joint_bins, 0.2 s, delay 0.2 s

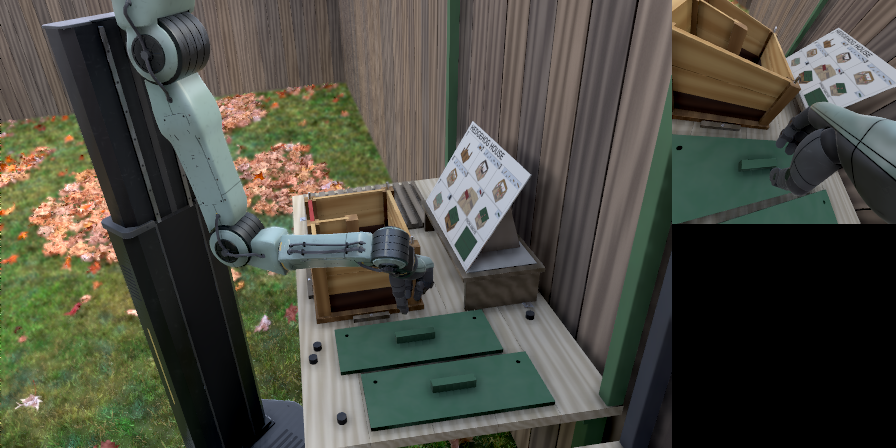R joints -20 3 97 38 -92 -78, 414 258 138, 0 3 -100, -20 98 3, 34, tips 19 29 148, 31 83 150, 8 82 150, -13 49 79. Torso joints 795. Base. Camera 944 -545 897, -59 64 -49, 77 63 -9

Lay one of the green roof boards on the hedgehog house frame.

122 139 101 126 127 100 76 128 128 128 128 128 128 128 128 128 128 128 128 128 128 128 128
